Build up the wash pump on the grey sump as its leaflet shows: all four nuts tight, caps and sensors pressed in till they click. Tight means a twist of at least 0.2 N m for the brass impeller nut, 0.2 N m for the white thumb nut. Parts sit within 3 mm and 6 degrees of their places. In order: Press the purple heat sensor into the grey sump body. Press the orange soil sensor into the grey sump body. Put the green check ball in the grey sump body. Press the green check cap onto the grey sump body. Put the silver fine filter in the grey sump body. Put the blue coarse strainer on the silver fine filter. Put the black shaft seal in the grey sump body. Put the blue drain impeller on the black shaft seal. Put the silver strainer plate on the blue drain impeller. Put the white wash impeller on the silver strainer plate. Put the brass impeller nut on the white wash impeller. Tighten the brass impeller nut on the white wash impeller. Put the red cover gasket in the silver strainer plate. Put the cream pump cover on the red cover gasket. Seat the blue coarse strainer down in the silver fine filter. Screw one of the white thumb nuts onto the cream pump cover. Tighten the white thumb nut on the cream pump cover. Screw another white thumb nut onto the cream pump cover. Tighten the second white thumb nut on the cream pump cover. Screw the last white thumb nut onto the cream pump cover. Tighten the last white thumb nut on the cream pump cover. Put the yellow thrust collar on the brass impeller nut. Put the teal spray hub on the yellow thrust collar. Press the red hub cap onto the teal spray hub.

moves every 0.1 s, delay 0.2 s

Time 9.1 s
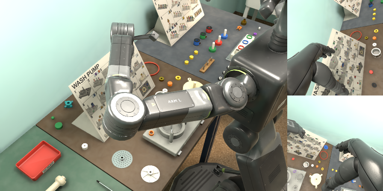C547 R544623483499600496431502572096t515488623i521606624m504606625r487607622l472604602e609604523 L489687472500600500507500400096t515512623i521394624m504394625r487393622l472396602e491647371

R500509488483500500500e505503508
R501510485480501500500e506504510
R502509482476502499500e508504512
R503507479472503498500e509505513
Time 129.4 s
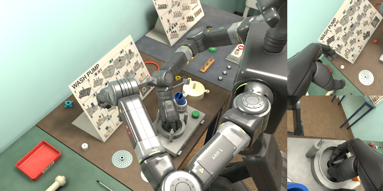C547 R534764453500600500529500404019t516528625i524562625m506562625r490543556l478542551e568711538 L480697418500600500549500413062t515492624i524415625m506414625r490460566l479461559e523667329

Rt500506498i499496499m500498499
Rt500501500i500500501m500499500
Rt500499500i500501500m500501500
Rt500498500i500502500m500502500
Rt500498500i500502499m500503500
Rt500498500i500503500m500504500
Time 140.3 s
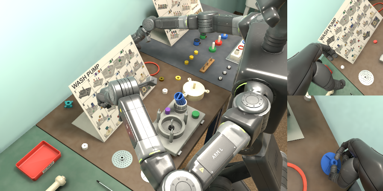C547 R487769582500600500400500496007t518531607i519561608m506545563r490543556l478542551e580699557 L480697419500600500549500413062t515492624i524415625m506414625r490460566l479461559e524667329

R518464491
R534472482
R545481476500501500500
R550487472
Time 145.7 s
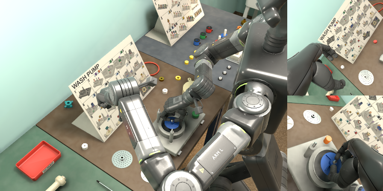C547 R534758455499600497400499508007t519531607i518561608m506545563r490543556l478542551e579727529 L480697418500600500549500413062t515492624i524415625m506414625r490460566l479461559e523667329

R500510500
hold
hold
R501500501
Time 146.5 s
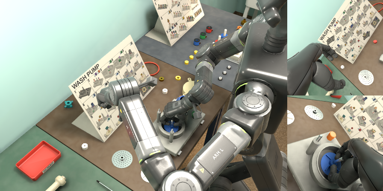C547 R534763454499600497400499508007t518531607i518561608m506545563r490543556l478542551e581727530 L480697418500600500549500413062t515492624i524415625m506414625r490460566l479461559e524667329

Lt500504501i498494501m499512497
Lt500511501i495487501m499529483
Lt500517499i494485499m499537465
Lt500515498i493487497m500526459
Lm501513472
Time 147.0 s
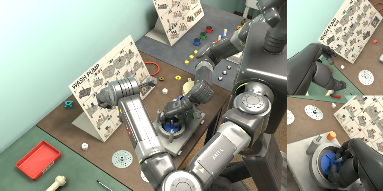C547 R534763455499600497400499508007t518531607i518561608m506545563r490543556l478542551e581727530 L480697418500600500549500413065t515503625i519401626m505444607r490460566l479461559e523667329

Lt500504499m501503488
Lm501502493
Lm500500495
Rt499505498i501494498
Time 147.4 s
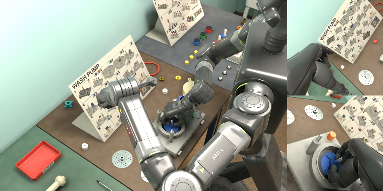C547 R534763455499600497400499508007t518531607i518561608m506545563r490543556l478542551e581727530 L480697418500600500549500413072t515512623i515394623m506456578r490460566l479461559e523667329

Rt500501500i500499500
Rt500499500i500501500
Rt500498500i500502500
Rt500497501i500503500
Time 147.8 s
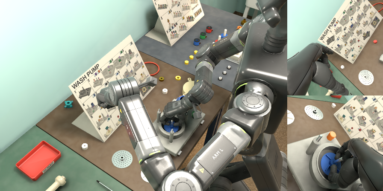C547 R534763455499600497400499508007t518531607i518561608m506545563r490543556l478542551e581727530 L480697418500600500549500413072t515512623i515394623m506456574r490460566l479461559e523667329

Rt500496500i499503500
Rt499493501i499506499m500499504r500499502l500499501
Rt499493501m500499506r500498506l501498505
Rt499493501m500500506r500499504l500498504
Rt498493500m500500506r500497504l500500504
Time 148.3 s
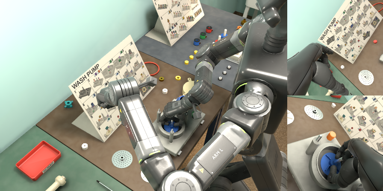C547 R534763455499600497400499509012t518528606i517567608m506544565r490543557l478541551e580727530 L480697418500600500549500413072t515512623i515394623m506456574r490460566l479461559e523667329

R503497500t498492500m500500505r500498504l500499504 L502504501500503500500t500496501i500505501
R503491500i500502501m500500504l501499504 L502517501500510500500t500490501i500511502
R503482500t499494501r500500504l501499503 L502532502500518500500t500489501i500511501
R502471501t499500500i500498500r500501502 L502543502500525500500t500489500i500513497
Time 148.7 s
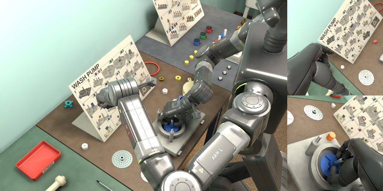C547 R534763455499600497400499509016t517526606i517568607m506544573r490540563l478539557e580727530 L480699418500600500547500412068t515510624i515398624m506456574r490460566l479461559e524668329

R500460501t500501500i500499500e484491497 L502549502500528500500t500490495i500512490
R498450504t500497504i499505505e477486497 L501552502500530500500t500488488i501513483
R495447511500498500500t499489509i498511507 L501552503500530501500t501488483i501510486
R490449521500495500500t498487510i498513508 L502553503500530501500t501491487i501509493
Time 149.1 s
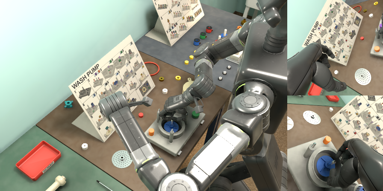C547 R534750455499600496400499509019t516522607i517568608m506544574r490540566l479539559e574724529 L481717419501600500514500401043t515494622i515416618m506456574r490460566l479461559e522674331

R484456533500493500500i499512506 L502552503500530501500t500494493i500503498
R480464542501493500500t498495502 L502552503500530501500t500497498i501503500
R478471546501493500500t499499501 L502551503499530501500t500497499i500501499e485523528
R477475548501493500500t501500500 L502549503499529501500i500503499m500500499r500500499e486520529
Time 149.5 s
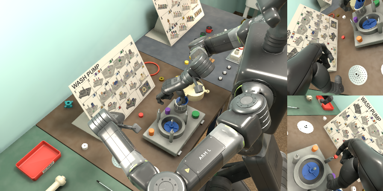C547 R529731464499600497400499502040t514509617i515584618m506544574r490540566l479539559e571715538 L481739420500600500472500404026t516482607i516426608m506456574r490460566l479461559e517684339

R478476548500493500500 L501544502500526500500t500499500i500501500m501500500r499500500e488519529
R481475550500493500500t501500500 L502540501500523500500i500501500
R488476550500492500500 L502532501500519501500t500496499i500504499m500500498r500500499l500500499
R494475553501492500500 L502525501500516501500t500501500i500501500m499500500r501500500l500501500
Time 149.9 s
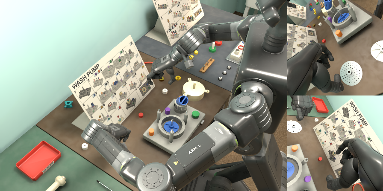C547 R520721484500600498400499492041t515509617i515585619m506544574r490540566l479539559e578704553 L481758421501600500437501422023t516480606i517428607m506456574r490460566l479461559e512693350

R501475553501493501500 L501516501500511501500t500497499i500502499m500500499r500500499l500500499
R508476552500493501500 L502507501t501500500i500497501m500500501r500500501l500500501
R512476552500493500500 Lm500500501
R514477550500493500500
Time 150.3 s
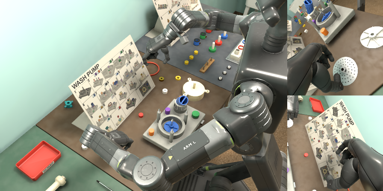C547 R517711505499600499402499481041t515508617i515585619m506544574r490540566l479539559e592695565 L482768421500600500423500436020t516478606i517430607m506456573r490460565l479461559e511696356

R514478547501494500500
R513481542501494500500 L500499500
R511483535501495500500
R509486528500496500500
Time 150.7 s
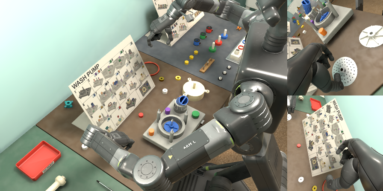C547 R523702525499600499404499472041t515508617i515585619m506544574r490540566l479539559e606687571 L482768421500600500423500436021t517478606i517427608m506456574r490460566l479461560e511696356

R506491517500497500500
R504495508
hold
hold
